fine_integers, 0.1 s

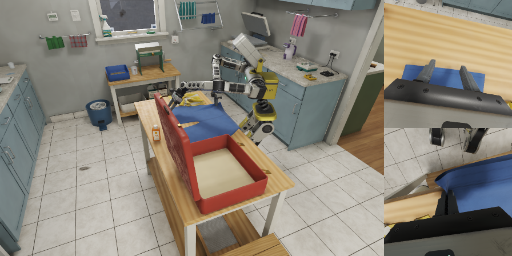R 336 -10 873, 0 -1 -100, -41 91 0, 4. L 701 183 934, 57 22 -79, 36 -93 0, 59. Base. Camera 423 1768 1818, 6 -83 -56, -100 -6 -1
33586,-1048,87323,6503,-30710,79,365,70057,18285,93446,-28173,-5166,-9676,5945,0,0,0

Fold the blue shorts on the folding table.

33593,255,87323,7057,-30677,100,0,70044,18485,93445,-28180,-5164,-9684,5945,0,1,-340
